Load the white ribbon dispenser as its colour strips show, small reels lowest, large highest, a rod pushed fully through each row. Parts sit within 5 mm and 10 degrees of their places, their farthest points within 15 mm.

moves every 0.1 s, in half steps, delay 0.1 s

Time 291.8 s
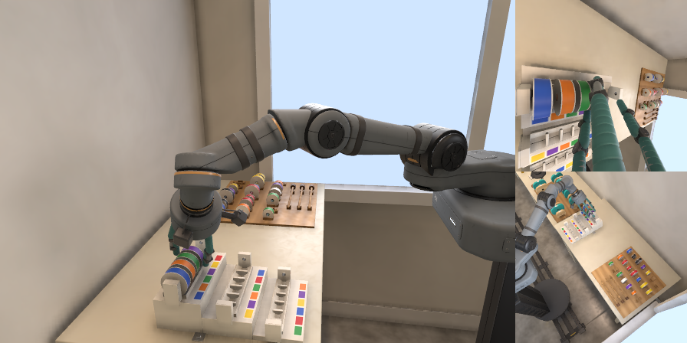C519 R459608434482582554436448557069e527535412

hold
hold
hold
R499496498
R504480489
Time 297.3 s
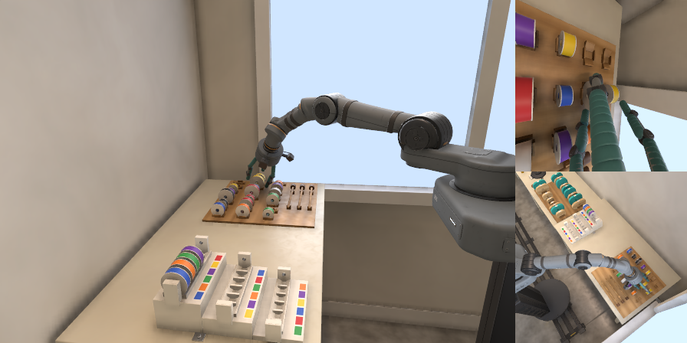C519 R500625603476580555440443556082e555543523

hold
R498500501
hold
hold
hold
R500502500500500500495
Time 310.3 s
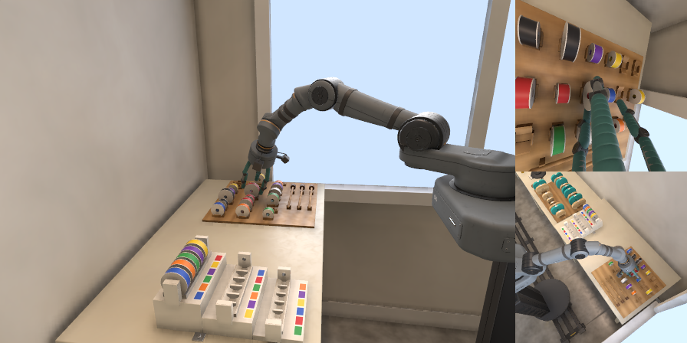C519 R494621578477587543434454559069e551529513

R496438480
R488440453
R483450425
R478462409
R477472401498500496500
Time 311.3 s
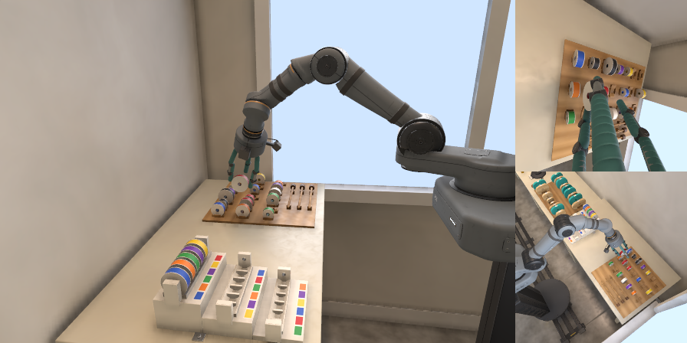C519 R483602536480588543433455560069e546509485

R476482399498500496500
R476482399
R476482399
R476482399499500498500
R477484401498500496500
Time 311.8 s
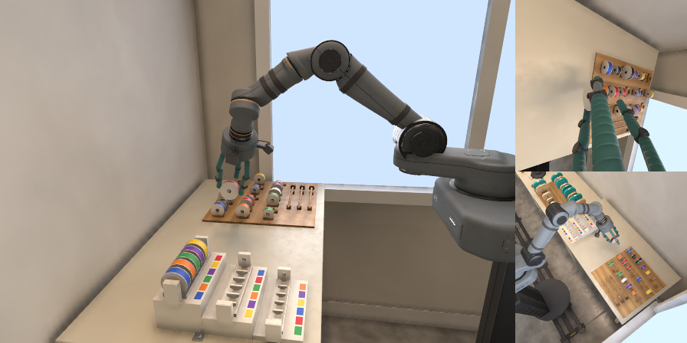C519 R476597508481589542433457560069e542506468

R476484399
R476484399501500497500
R476482399501500497500
R476482399
R476482399499500498500
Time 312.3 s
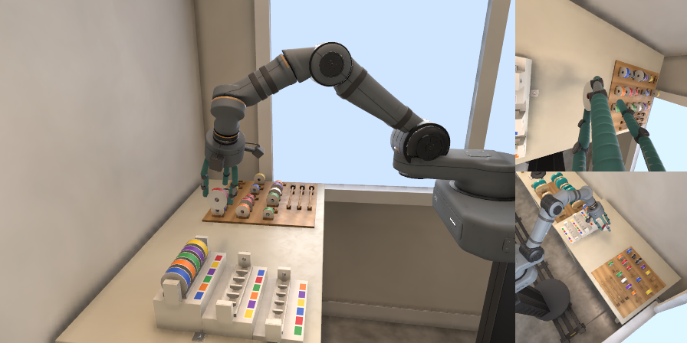C519 R469592480484589542432459560069e538508451

R477484401
R474490400499500498500
R475498402
R479518415
R484538437
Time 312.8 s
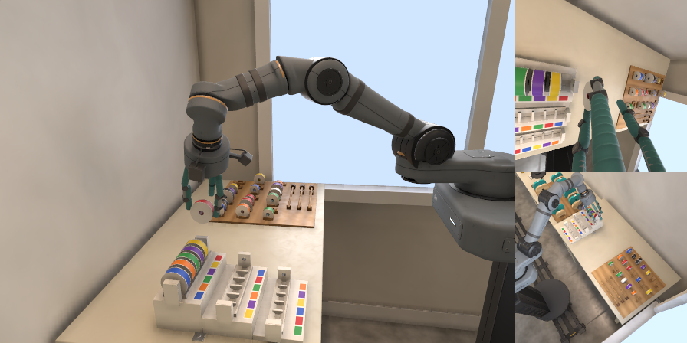C519 R463591454485590542431461561069e531517433

R491550463
R496550485
R498538496
R500524500
R499512498
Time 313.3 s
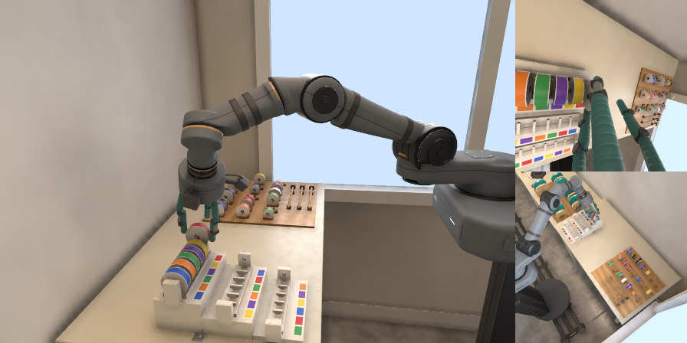C519 R462602449485590542431460561069e529522430

hold
hold
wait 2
R501504502
R503508503
R503510503499500498500
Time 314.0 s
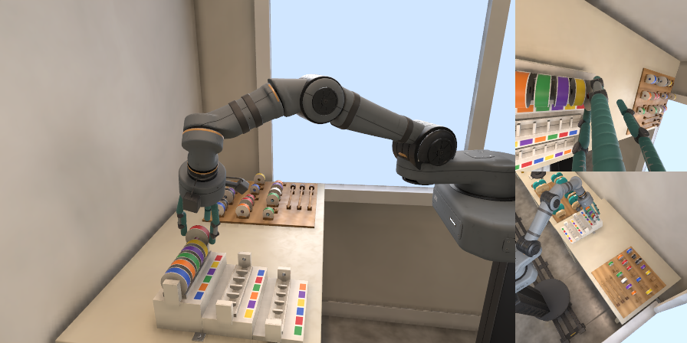C519 R462603449485590542431460561069e529523430

R501510502
R500512500
R500514500
R500516500
R500518500
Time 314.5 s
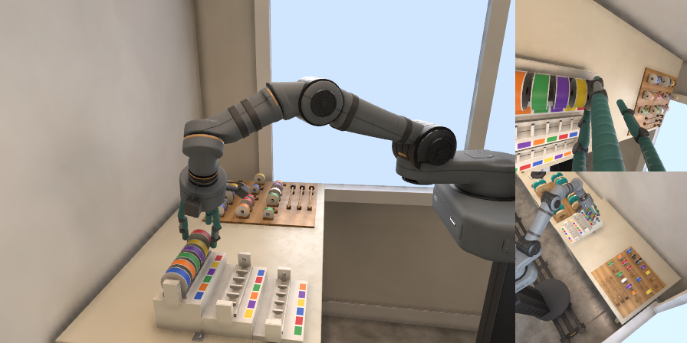C519 R462607449486590541431461561069e528525430

R500512500
hold
hold
R500500500500500500510
hold
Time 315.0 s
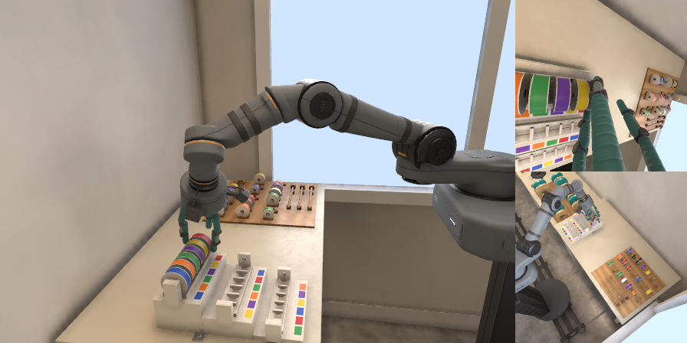C519 R462609449485590541431461561069e528525430

hold
hold
hold
hold
R502490495
R505470487
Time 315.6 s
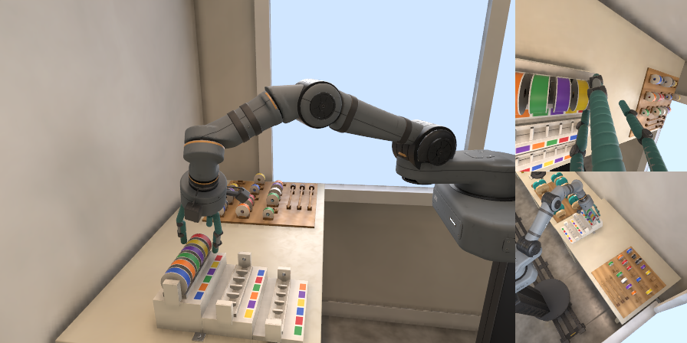C519 R462608449486590541431461561079e528525430

R512460493
R520462515e519466520
R530478546498498501500
R545494574
R558506588496500502500
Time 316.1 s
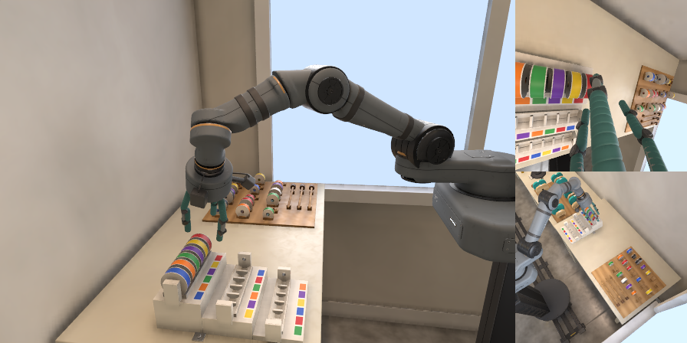C519 R467601454484590541431461560079e535513438

R558510590494500502500
R558512590494498502460
R558512590494498501460
R558512588494498501460
R558512588493498503460
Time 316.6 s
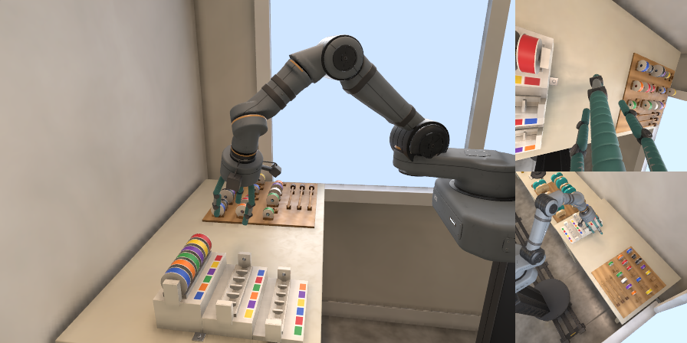C519 R482603476481591537431461561074e544503453

R558514588493500503500
R558514590493500503500
R558514590493498503500
R558512588493498503500
R558512588493498503500
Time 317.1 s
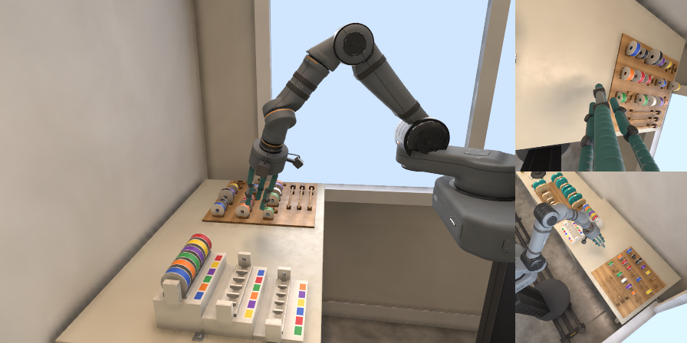C519 R499607503476592530431462562035e559496476

R558512588493498503500
R558512588493498503500
R558512588491496504500
R556512589491496504500
R556512589493498503500
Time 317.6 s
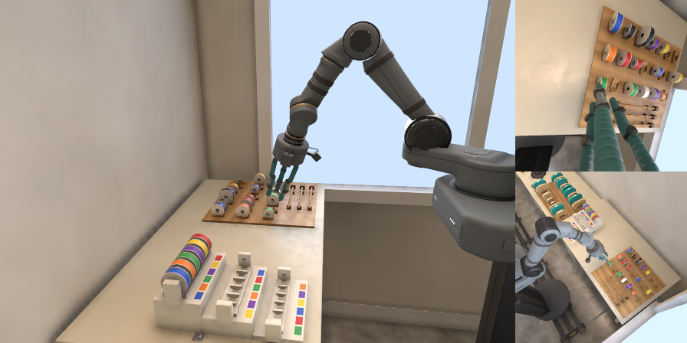C519 R515610527472593522431464563035e571496496

R557512587493498505500
R557512587493496505500
R558512588493496505500
R557512587491496504500
R555512587491496504500
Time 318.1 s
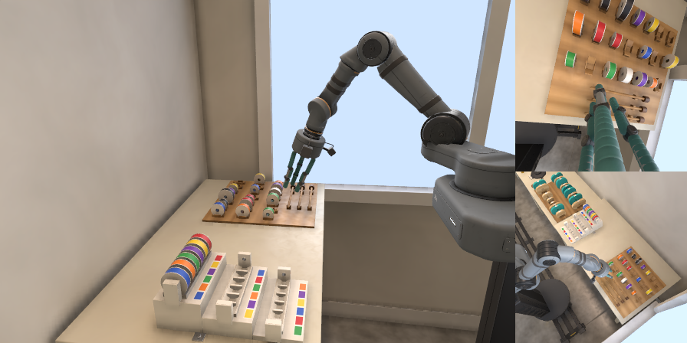C519 R532614551469594516431466564035e588503515

R555512587493498505500
R556512589495498504500
R556512589495498504500
R554514586495498504500
R550516581497498503500
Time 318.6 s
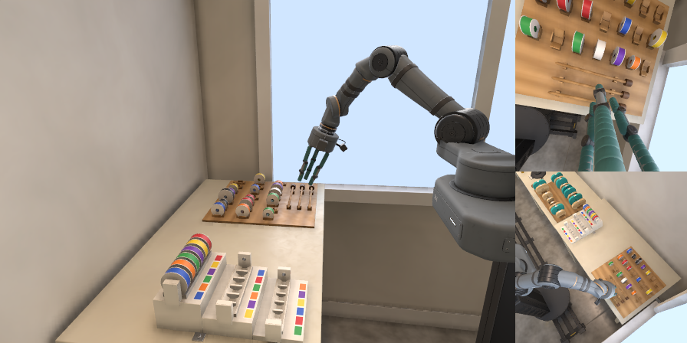C519 R547617575465593509431468565035e601514532

R543514571499498503500
R535514557
R526512541500500500500
R516508526
R509504516
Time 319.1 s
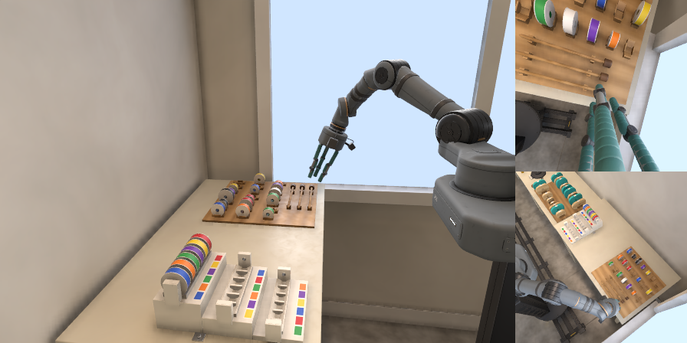C519 R557620590463593507431468564035e606521540

R503502507
hold
hold
hold
hold
R494518502
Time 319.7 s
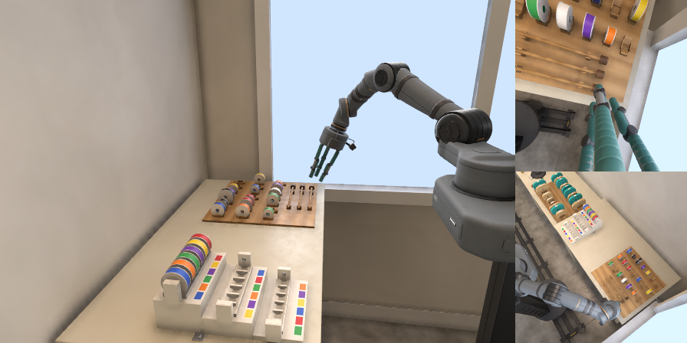C519 R558621592464593507431468564035e606522541

R489536505
R485540506
R489532505501502502500
R492520501
R496514500
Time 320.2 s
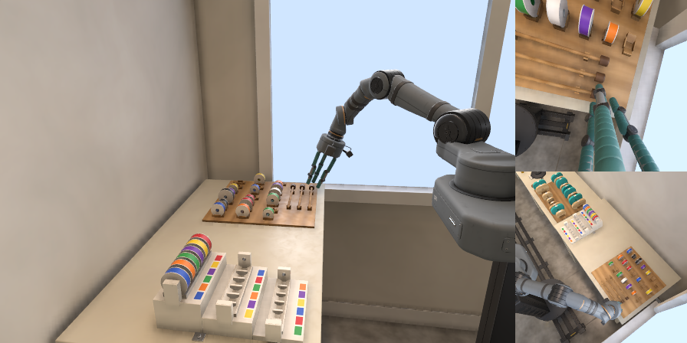C519 R555630593463593508431467565035e604529543

hold
R498504501
hold
R500500500500500500485
hold
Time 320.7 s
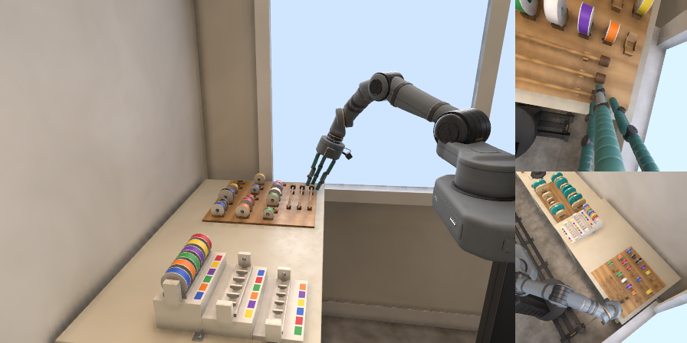C519 R555631593463593508431467565034e603530543

hold
hold
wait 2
R500500500500500500492
hold
hold
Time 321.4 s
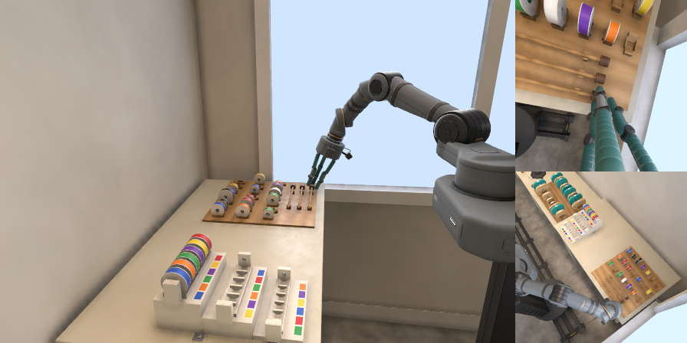C519 R555631593463593508431467565026e603530543

hold
hold
R500478500
R497456499
R494442492
R483440481499500498500
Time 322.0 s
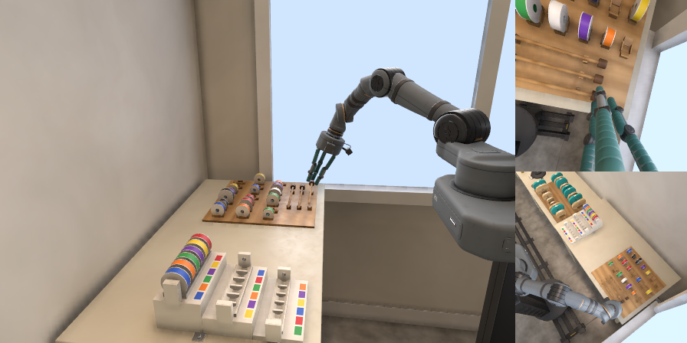C519 R554623593463592508432467565025e604524541

R461446460498498496500
R440460436498498494500
R428474424499500494500
R425484421499500494500
R425490421499500492500
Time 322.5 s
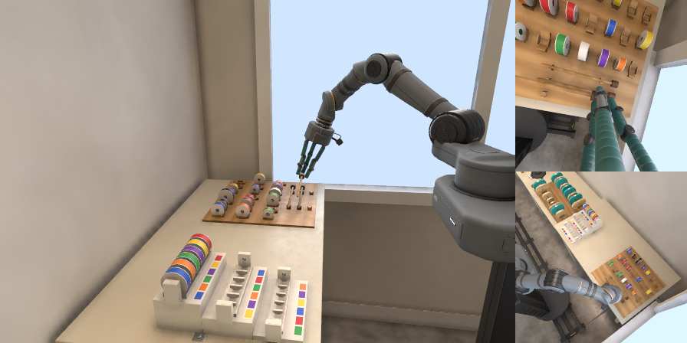C519 R538613577467594508430470565025e593514530

R425492421499500492500
R425494421499500492500
R427492420497498493500
R425492421497500493500e440500456
R425492421499500492500e441504454
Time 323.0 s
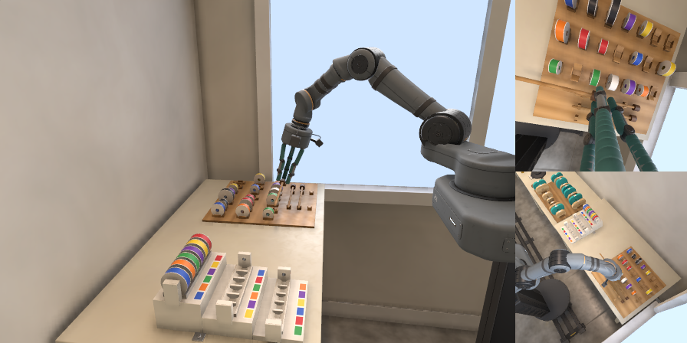C519 R518610555474596506428477565025e576511518

R424492419499500492500e439510454
R424492419499500492500
R425492421499500492500
R423494422499500494500
R423494422499500494500
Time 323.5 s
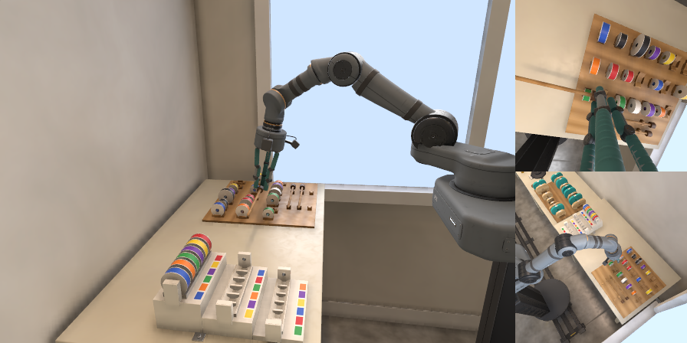C519 R499608536481598504426483566025e562513508

R425494421499500494500
R429498426
R434502433501498497500
R445506443499498498500
R456508454499500498500
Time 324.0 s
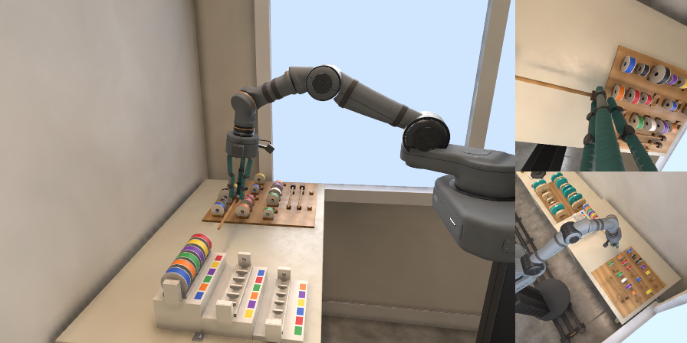C519 R478608515486599503425487565025e542523492

R470508470
R481506482
R492502492
R497500497
hold
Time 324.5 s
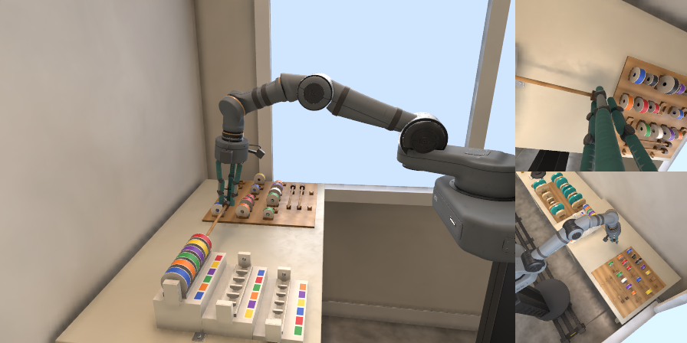C519 R473610510486599503425487565025e538526489

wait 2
R496500491
R493500479
R493500475
R496500480
R497500484
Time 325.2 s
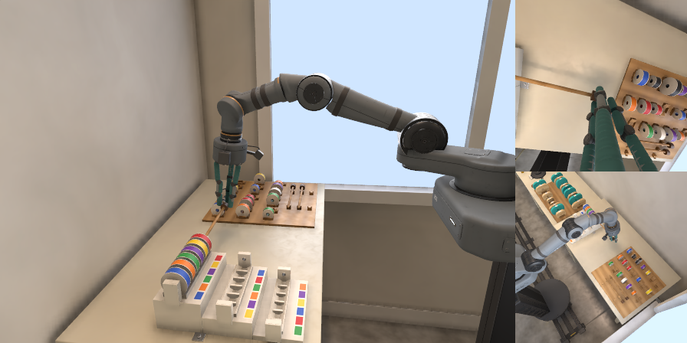C519 R472610506486599504425487565025e537526486

R497500482497500499500
R494500470
R493500457
R490500441
R487500429
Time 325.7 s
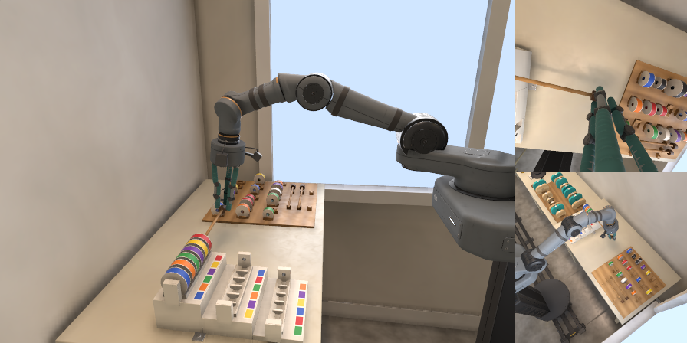C519 R471609500486599503425488566025e536525482

R486500421
R487498419
R487498419
R485498419498500501500
R487498425e492506462
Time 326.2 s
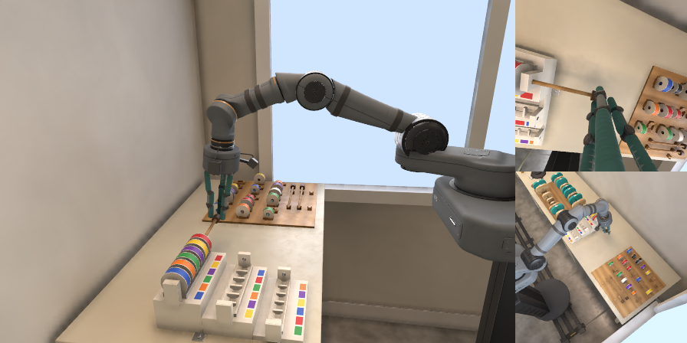C519 R467609482487599503426488566025e534524471

R489498435
R493500453
R494500466
R495498478
R496498486
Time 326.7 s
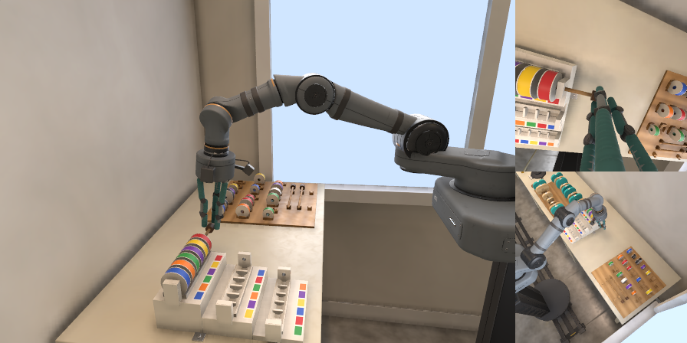C519 R465609470486599503426488566026e532525465

R499498492
hold
hold
R497498473
R495498452
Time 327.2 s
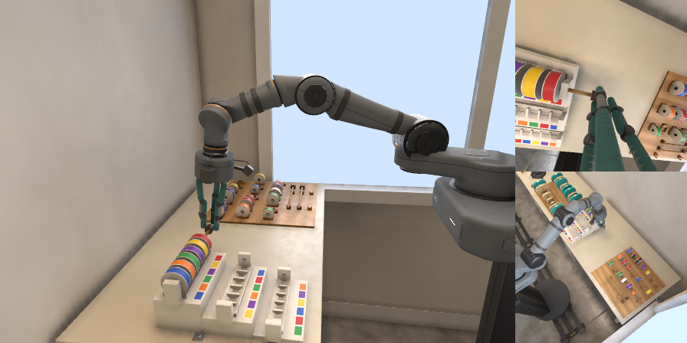C519 R465609469486599503426488566026e532525464

R492498440
R490498441
R493498453
R496498465
R498498479
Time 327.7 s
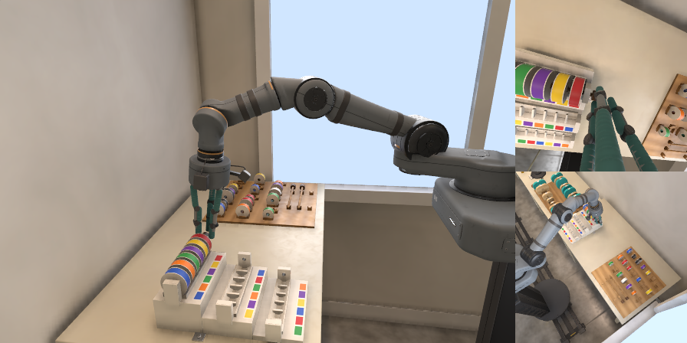C519 R463609458486599503426487566025e531526457

R499498487
R500498489
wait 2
R501498497498500501511
R502498504
R503498512
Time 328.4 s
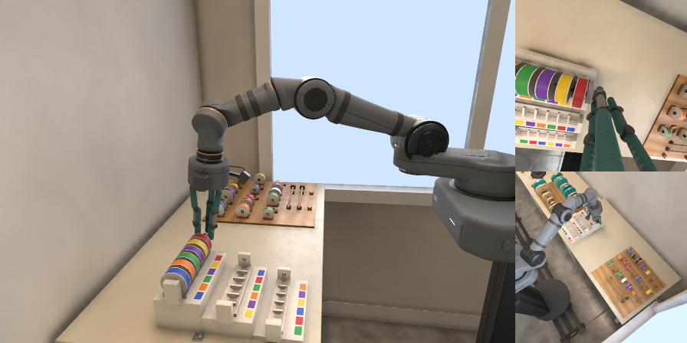C519 R463609457486599503426487566025e531525457

R505494517
R508478525
R512460532
R516462541
R518476558
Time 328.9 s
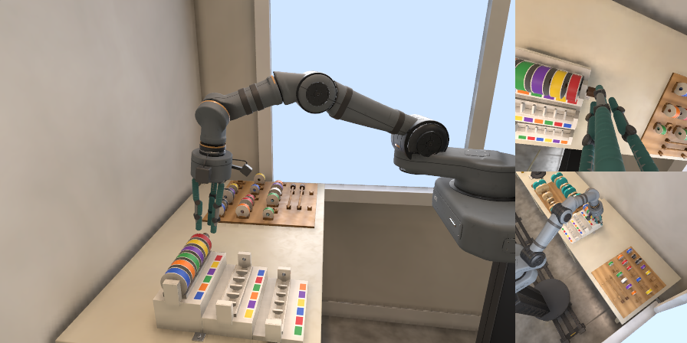C519 R465603463486599503426488566036e534521462

R524496581501500502500
R529510598502500504500
R532518606501500506500
R532518604501500506532e537496571
R532520604501500506500
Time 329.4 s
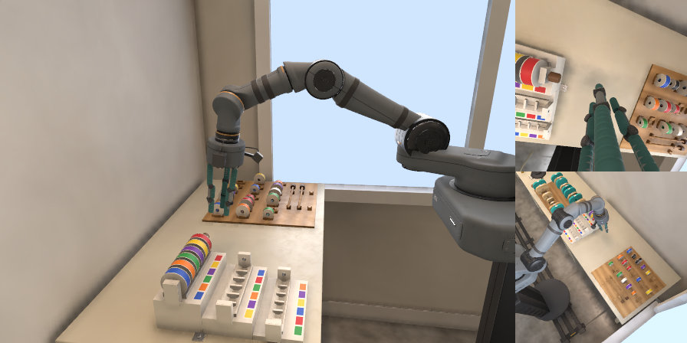C519 R472604487482598504426484566036e543517479

R530520605501500508500
R532520604501500508500
R531518602501500508500
R532518604501500508500
R531520607503500507500
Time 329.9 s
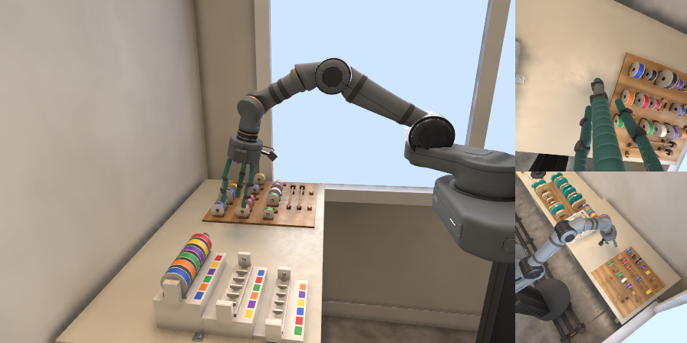C519 R481610515475597505427478565068e552517496

R531520607502500506500
R529518603501500506500
R529516598501500506500
R528514590502500506500
R522508576
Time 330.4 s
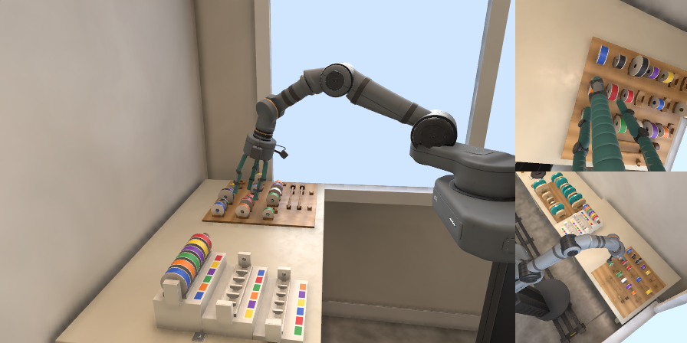C519 R490615543470595506429473565068e559522512

R517506560502500504500
R511504541
R508502529
hold
R501500502
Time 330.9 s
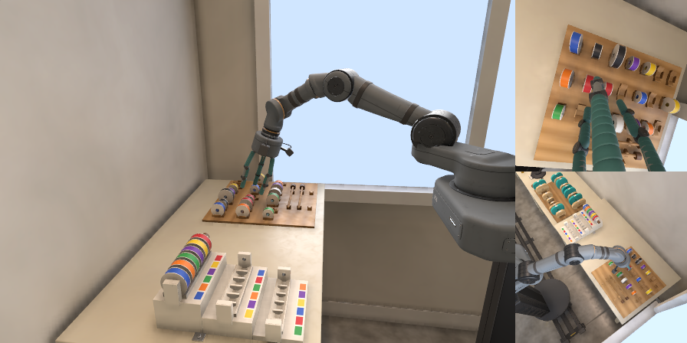C519 R494616556468594507429471564068e562526518

hold
hold
B500499500
B500493500
B500482500
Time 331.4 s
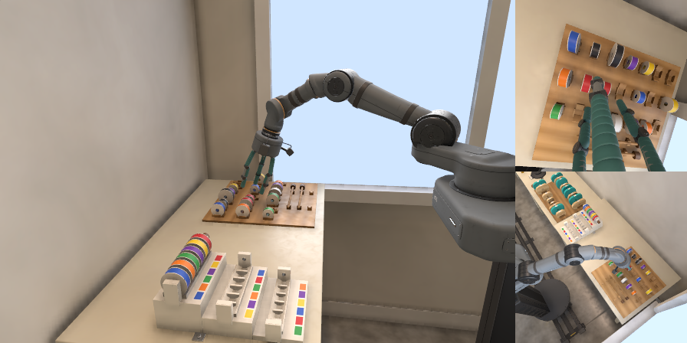C519 R494616556468594507429471564068e562525519

B500468500
B501456500
R501502506 B501448501
B500442501
B499438500
